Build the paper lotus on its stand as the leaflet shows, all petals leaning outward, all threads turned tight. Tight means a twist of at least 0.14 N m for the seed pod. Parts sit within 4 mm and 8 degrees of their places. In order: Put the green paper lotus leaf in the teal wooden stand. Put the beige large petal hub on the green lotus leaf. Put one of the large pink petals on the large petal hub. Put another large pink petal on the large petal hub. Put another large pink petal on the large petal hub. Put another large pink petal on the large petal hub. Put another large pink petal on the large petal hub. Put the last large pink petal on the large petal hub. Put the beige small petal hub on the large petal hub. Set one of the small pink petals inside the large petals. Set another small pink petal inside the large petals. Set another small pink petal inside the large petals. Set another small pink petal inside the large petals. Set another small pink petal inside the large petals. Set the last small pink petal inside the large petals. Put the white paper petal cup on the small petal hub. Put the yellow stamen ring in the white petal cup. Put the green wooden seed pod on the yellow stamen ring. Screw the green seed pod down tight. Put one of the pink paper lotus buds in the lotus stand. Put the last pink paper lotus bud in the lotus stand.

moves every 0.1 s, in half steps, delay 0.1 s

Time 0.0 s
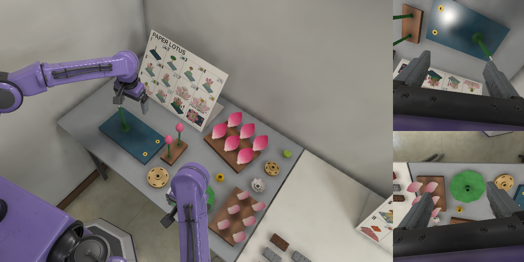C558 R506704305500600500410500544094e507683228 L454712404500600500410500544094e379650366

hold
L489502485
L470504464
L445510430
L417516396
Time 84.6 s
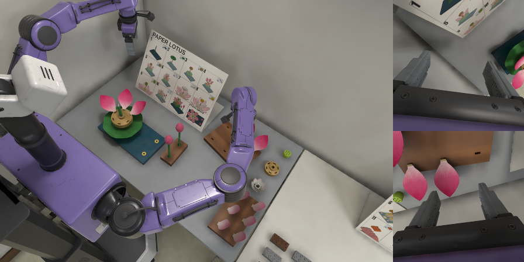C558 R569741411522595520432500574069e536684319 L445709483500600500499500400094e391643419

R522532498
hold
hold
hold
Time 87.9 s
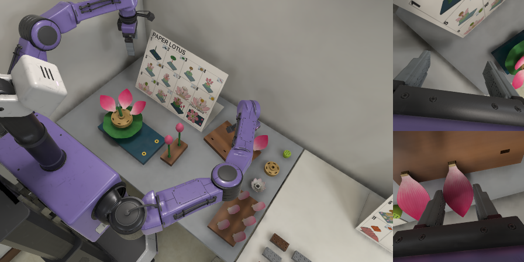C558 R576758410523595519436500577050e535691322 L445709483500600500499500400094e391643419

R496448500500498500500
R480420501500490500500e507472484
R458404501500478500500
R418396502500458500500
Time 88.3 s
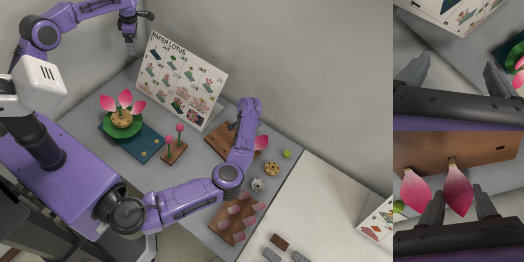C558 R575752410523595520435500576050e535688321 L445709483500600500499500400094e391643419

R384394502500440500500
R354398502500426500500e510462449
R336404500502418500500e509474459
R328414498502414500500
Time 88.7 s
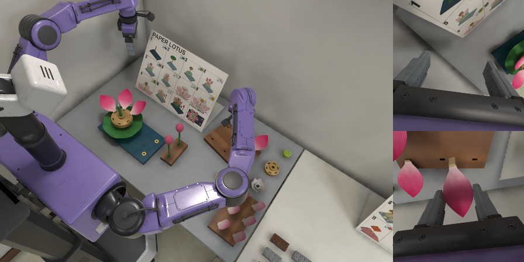C558 R561736411517595525418500557050e537682314 L445709483500600500499500400094e391643419

R324420498502410500500
R320426497500408500500
R316430497500406500500e493480512
R314432497500406502500e490484523
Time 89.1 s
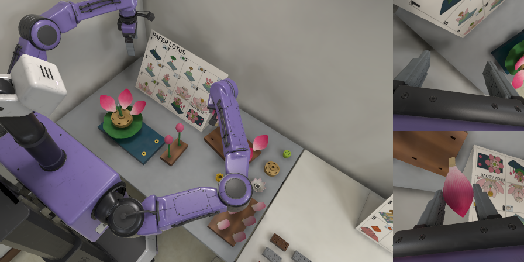C558 R534723411504595532401500514050e538678310 L445709483500600500499500400094e391643419

R312438495500406502500e488488535
R312440495500404502500e482486551
R310446493502404502500e478484561
R308450493502402502500e471484572
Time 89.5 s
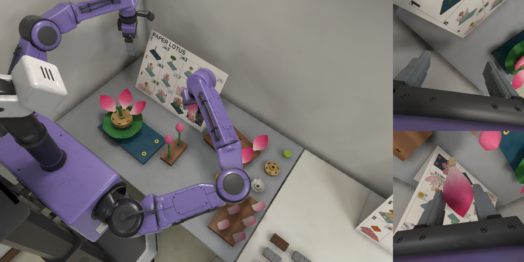C558 R506713410489595530406500465050e536676314 L445709483500600500499500400094e391644419

R308456491500402504500e462486584
R308460491500402504500e451488595
R308466491500402504500e441492602
R308474489500402504500e428496609
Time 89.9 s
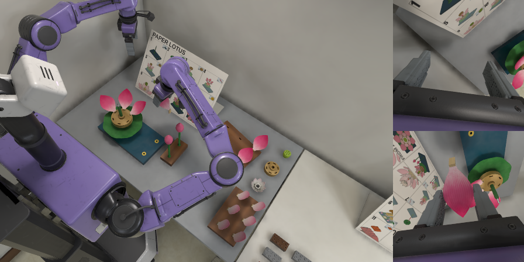C558 R477706409474594521436499423050e531673326 L445709483500600500499500400094e391643419

R308482489500402502500e416500610
R310494487500402502500e402504611
R314510487500404504500e390518611
R326536488500410504500e389534600
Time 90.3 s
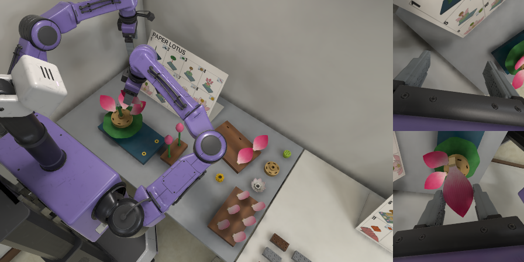C558 R448702407467594504483499401050e519672343 L445709483500600500499500400094e391644419

R346564489500420504500
R386596490500440502500
R426620493500460502500e449578541
R462624495e479580521
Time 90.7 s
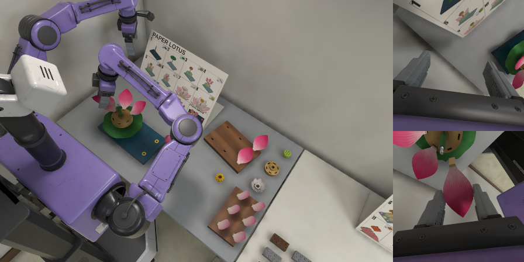C558 R423710405467594488528498404050e502678357 L445709483500600500499500400094e391643419

R484608499e497574508
R496572500502498500500
hold
hold
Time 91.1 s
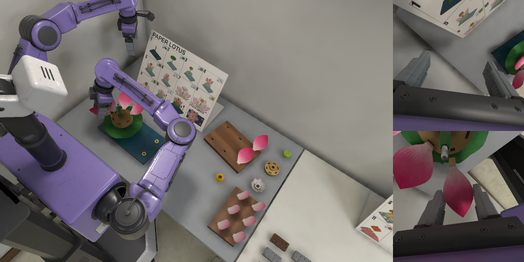C558 R418727405467593485537498407050e499689360 L445709483500600500499500400094e391644419

hold
hold
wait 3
R502500498
hold
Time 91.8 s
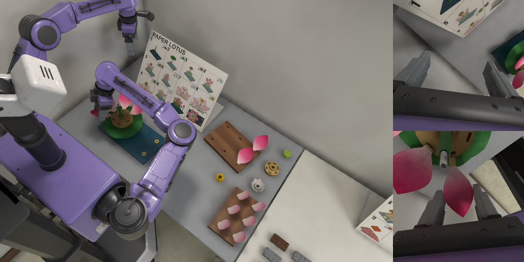C558 R418729405468594486537498407050e500690360 L445709483500600500499500400094e391643419

hold
hold
hold
R500506500504504498500
R500510502506506494500
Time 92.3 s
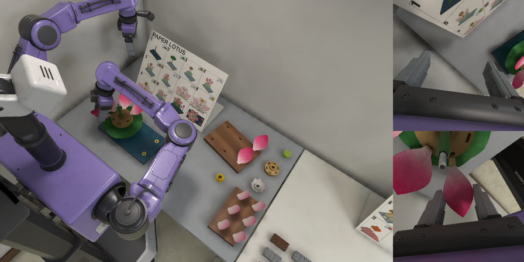C558 R418729405468594486537498407050e500690360 L445709483500600500499500400094e391643419

R500514500
R498514500
R498516500
R500518500
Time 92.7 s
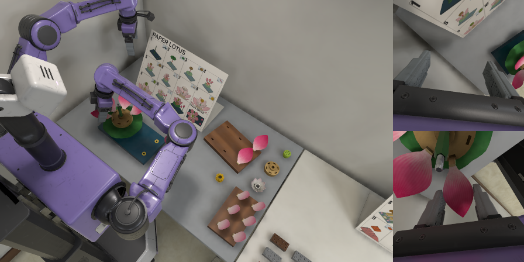C558 R418731405470595489534500406050e500690359 L445709483500600500499500400094e391643419

R500520500
R502522500
R502520500
R502516500
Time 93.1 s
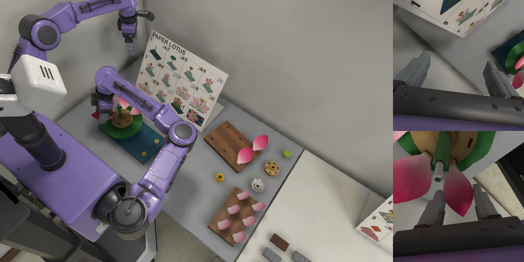C558 R418734405470595489534500406050e500692359 L445709483500600500499500400094e391643419

hold
R500504500
hold
hold
R500500500500500500516
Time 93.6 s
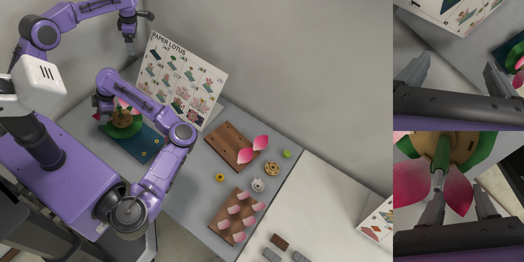C558 R419736405470595489534500406050e501693359 L445709483500600500499500400094e391643419

hold
hold
hold
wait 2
R500474498e498490502
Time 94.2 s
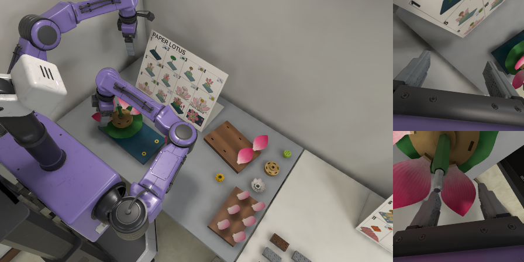C558 R419736405470595489534500406066e501693359 L445709483500600500499500400094e391643419

R500446498e500472500 Le500502500
R506416498502504500500e502450498
R520400495500512498500e515436489
R559396492500532496500e544430469
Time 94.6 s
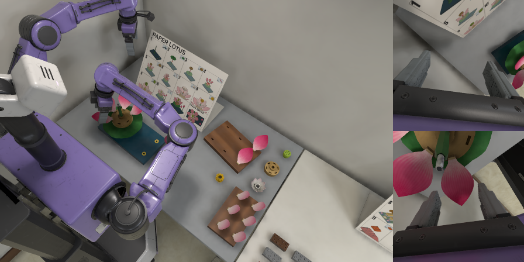C558 R419728405470595490533501406066e501689359 L445709483500600500499500400094e391644419

R599400485500552494500e576422441
R640420480501574490500e602426413
R666440476501586488500e610436393
R680462473499594488500e607446379
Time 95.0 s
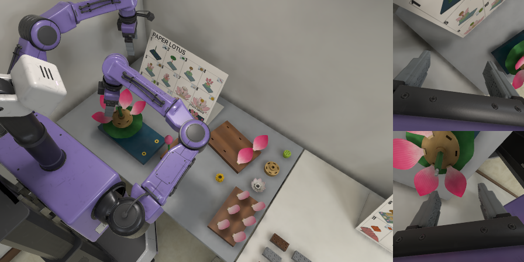C558 R433713403472596499507501400066e510678352 L445709483500600500499500400094e391644419

R686478471497598488503e597456371
R691490467495600488500e583464368
R693500467493600487500e569474371
R693508465491600489500e557482376
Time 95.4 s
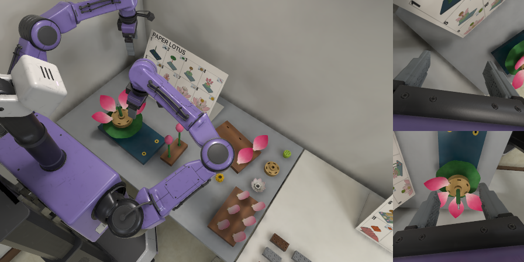C558 R462710399480597511457501410069e526671334 L445709483500600500499500400094e391644419

R693514465489600491500e544488385
R693520463489600491500e536496394
R693526463486600493500e527502406
R691532463486598493500e520504417
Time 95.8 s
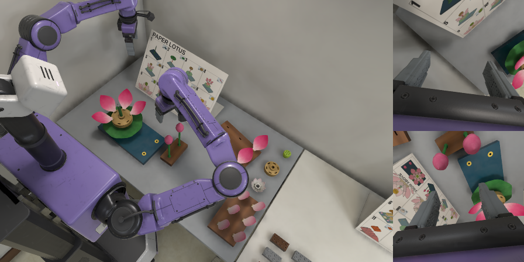C558 R491711394491599513417500444069e534669315 L445709483500600500499500400094e391644419

R689538461486598495500e515508429
R687544461486598497500e512514441
R685550461486598497500e511520453
R683558461486596499500
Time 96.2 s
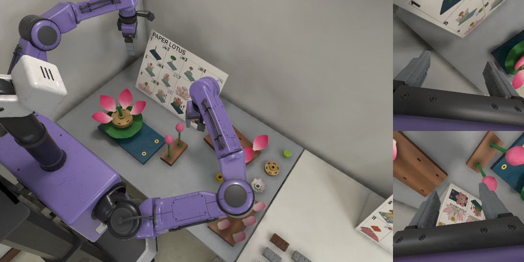C558 R519717389499600509400499493069e537670303 L445709483500600500499500400094e391644419

R679564462486594501500
R675574462488592503500
R669584464488590503500e506530502
R655602465490584503500e507540513
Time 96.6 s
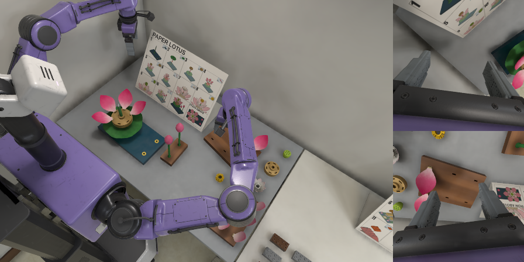C558 R546726383500600502409499541069e538673299 L445709483500600500499500400094e391643419

R636614469492574503500
R602614477494554502500
R567602485496536502500
R535570492
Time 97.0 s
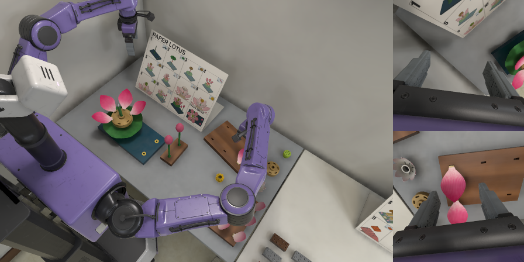C558 R567742379497600498431499572069e539679302 L445709483500600500499500400094e391644419

hold
R504516498
hold
hold
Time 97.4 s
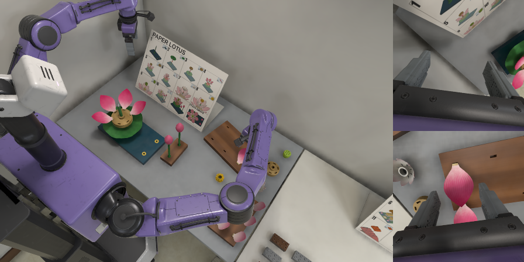C558 R569749378497600497435500576069e539681303 L445709483500600500499500400094e391644419

hold
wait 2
R502518500
R502536502
R502552502
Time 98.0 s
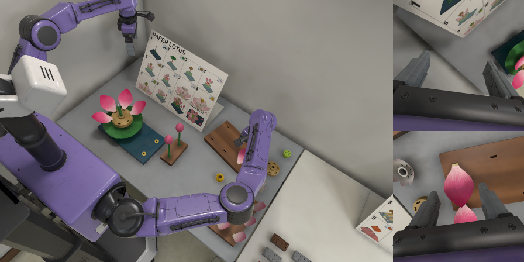C558 R569749378497600497435500576069e539682303 L445709483500600500499500400094e391644419

R502556502e501526508
R500540500500500498500
R500524500
hold
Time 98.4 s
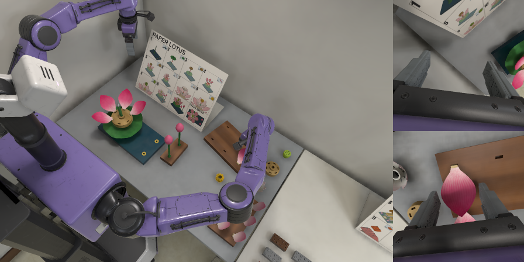C558 R570757379497600497435500576069e539685305 L445709483500600500499500400094e391644419

hold
hold
R500500500500500500481
hold
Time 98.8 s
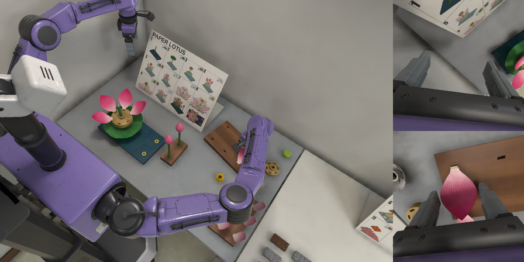C558 R570758379497600497435500576069e539685305 L445709483500600500499500400094e391644419

hold
hold
hold
hold
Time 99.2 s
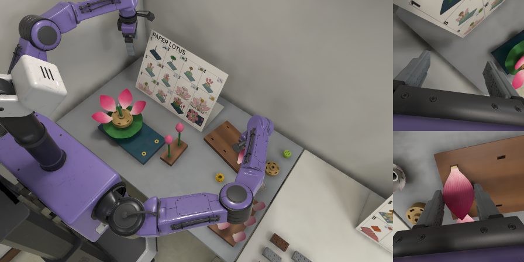C558 R570758379497600497435500576053e539685305 L445709483500600500499500400094e391644419

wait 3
R500494500
R500472500
R496444500500498500500
R480410503500484500500
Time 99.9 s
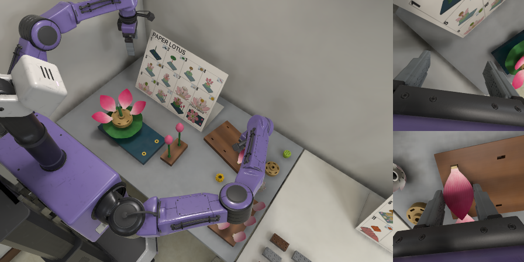C558 R570758379497600497435500576051e539685305 L445709483500600500499500400094e391644419

R458388503500466500500e498460478
R425378507500440500500e498462476
R397380511500416500500
R377392513500400500500
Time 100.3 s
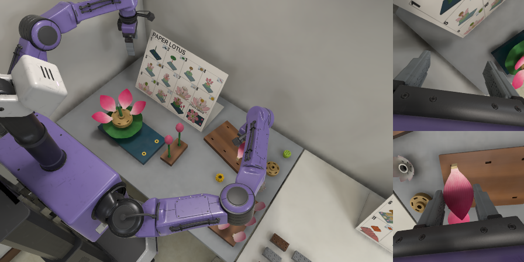C558 R565743379498600497425500566051e539679302 L445709483500600500499500400094e391644419

R369404513500392500500
R365416515500390500500e494472500
R365424515498390500500e493476510
R365432515498388500500e493478518
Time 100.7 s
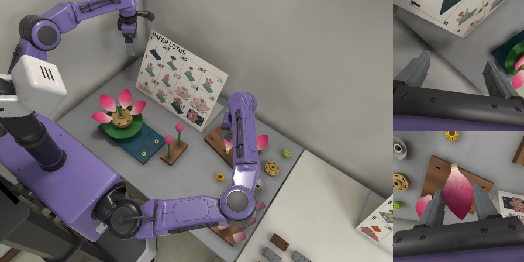C558 R546727381500600497402501518051e538674299 L445709483500600500499500400094e391644419

R365436515500388500500e492480526
R363442514500388500500e492482532
R363446514500390502500e489480539
R363452514500390502500e489484547
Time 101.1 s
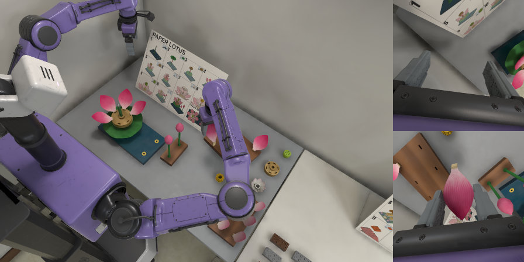C558 R525717384502600498408501460051e537671302 L445709483500600500499500400094e391644419

R365456515500390502500e486486553
R365460515500390502500e484490561
R365464515500390500500e479490567
R365468515500390500500e475492574
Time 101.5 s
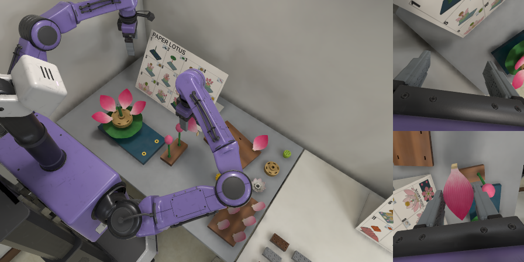C558 R505709386502600499446501416051e535668310 L445709483500600500499500400094e391644419

R363472514500390500500e472498578
R363476514500390502500e468504584
R365482515500390502500e462508590
R365488515500390502500e455514593
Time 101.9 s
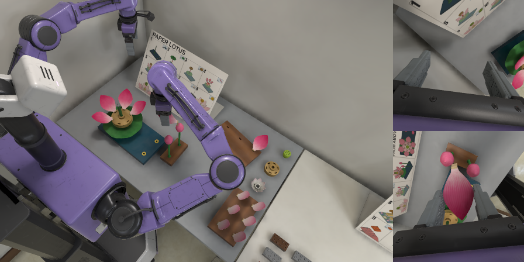C558 R484705388503600501502501400051e531667322 L445709483500600500499500400094e391644419

R365496515500392502500e447520597
R365504515500392502500e441530598
R363514514500392502500e433540600
R363534514500390502500e425558601
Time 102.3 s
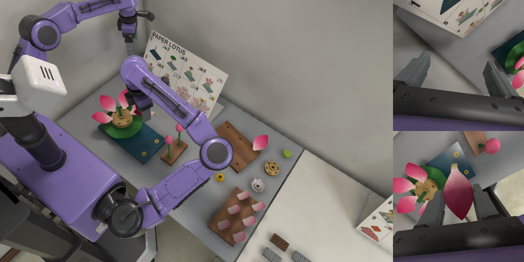C558 R463703390501600501557500418051e523670336 L445709483500600500499500400094e391644419

R367554513500392502500e421582597
R381590512500404502500
R401616509500420502500
R433624505500446502500e455624537
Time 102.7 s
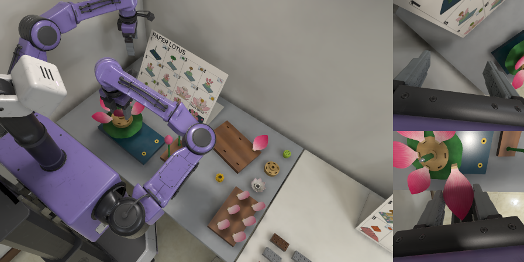C558 R442710392500600501593500462051e512680351 L445709483500600500499500400094e391644419

R462610501e473606516
R484574499e488574503
R494540500502496500500
hold
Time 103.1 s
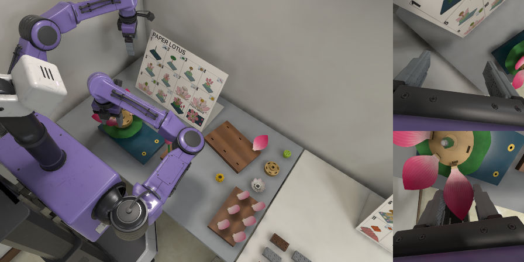C558 R434728393499600500599501485051e506697356 L445709483500600500499500400094e391644419

hold
hold
hold
R502504498
R502508498498502500500
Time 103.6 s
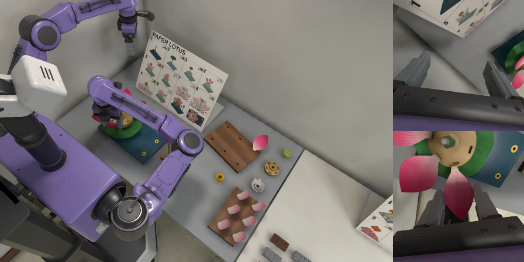C558 R434729393499600501599501486051e506699356 L445709483500600500499500400094e391644419

R502512498
R502514498
R502516500
R500518500
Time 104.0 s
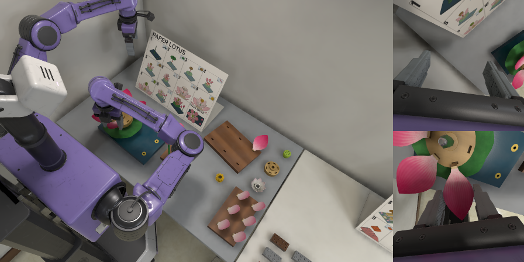C558 R434731393499600500599501485051e506700356 L445709483500600500499500400094e391644419

R500520500
R500522500
R500520500500498500500
R502516502
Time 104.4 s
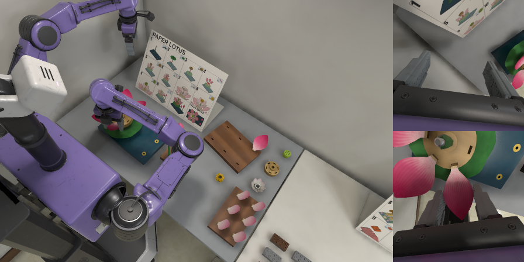C558 R434734393499600500599501485051e506702355 L445709483500600500499500400094e391644419

hold
hold
R500502500
hold
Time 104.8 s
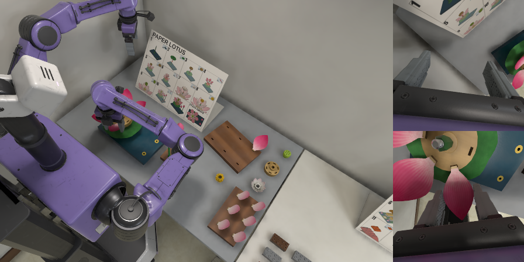C558 R434736393499600500599501486051e506704355 L445709483500600500499500400094e391644419

hold
hold
R500500500500500500515
hold
hold
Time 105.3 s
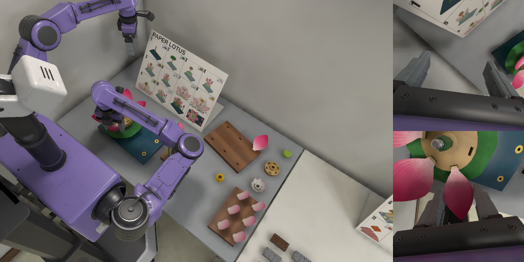C558 R434736393499600500599501486065e506704355 L445709483500600500499500400094e391644419

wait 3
R500474498
R500446498e502460506
R508420499500506500500
R522410500500516500500
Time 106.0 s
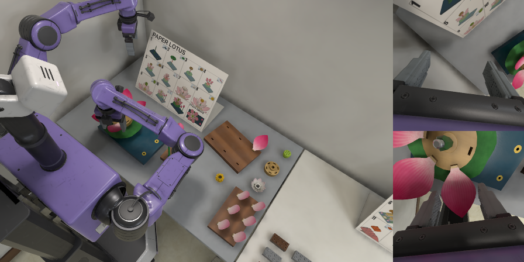C558 R434733393499600500599501486066e506702355 L445709483500600500499500400094e391644419

R558414500498542500500
R594424501498568502500e568420451
R624442501496590502500e583434430
R640460500496602504500
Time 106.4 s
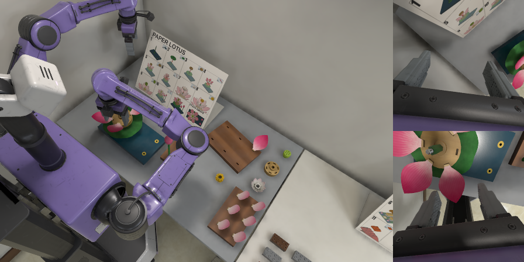C558 R441720393499600500595501469066e511689353 L445709483500600500499500400094e391643419

R646476498496606504500
R650484499496608504503
R650492499496608502500e567472402
R650498501498608502500e559484404
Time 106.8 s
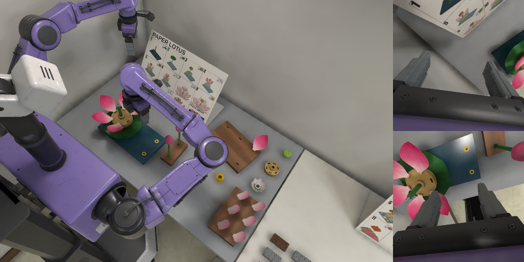C558 R463715393497600499565501424069e524682339 L445709483500600500499500400094e391643419

R648504500498608502500e548492411
R650508503500608504500e542496413
R650510501500608504500e536498416
R650512501500608504500e529500424
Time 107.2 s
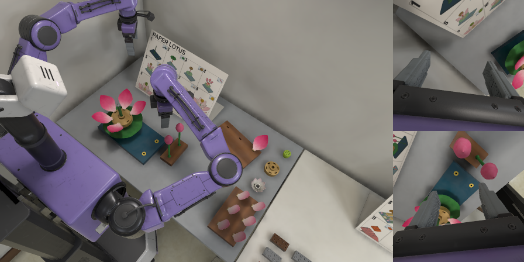C558 R485715394495600500512501401069e533680325 L445709483500600500499500400094e391644419

R650516501500606504500e523500431
R650520501502606504500e518504439
R650522503502608502500e514504449
R652524503502608502500e511508455
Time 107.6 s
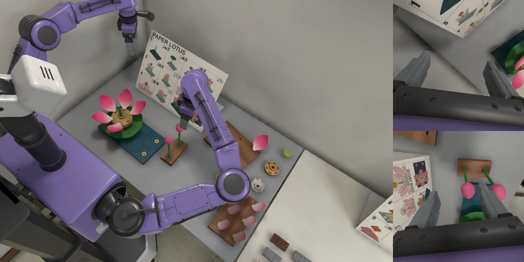C558 R509718394493600504456500410069e537680314 L445709483500600500499500400094e391644419

R652526503502608502500e509510465
R652530501504608502500
R652534501504608500500
R652538501504608500500
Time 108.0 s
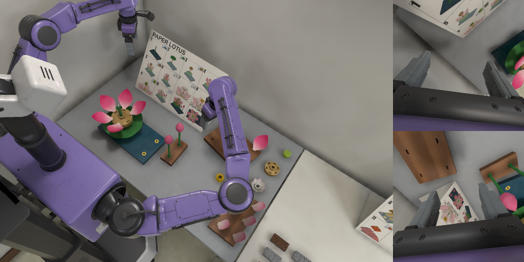C558 R532721395495600508414500449069e538681308 L445709483500600500499500400094e391643419

R652540501504608498500e500508500
R654544501506608498500e501514514
R654550501506608496500e498520522
R654560501504606496500
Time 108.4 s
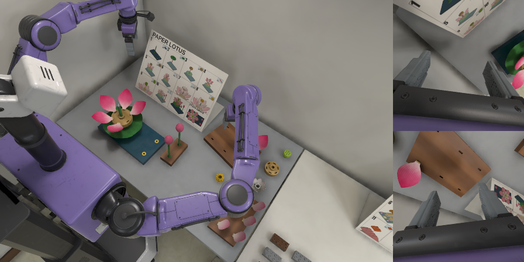C558 R555727395500599511400500504069e539682307 L445709483500600500499500400094e391644419

R650574501504604496500
R642586500504600496500
R612590500504580496500
R576584499502556496500
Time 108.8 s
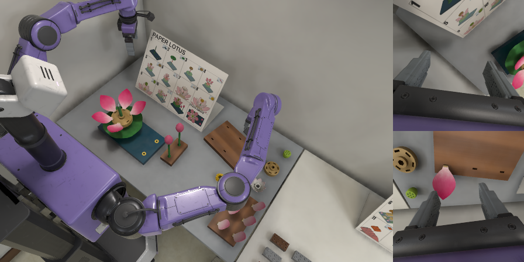C558 R579738395507599511418500557069e537685314 L445709483500600500499500400094e391644419

R540560501
hold
hold
hold
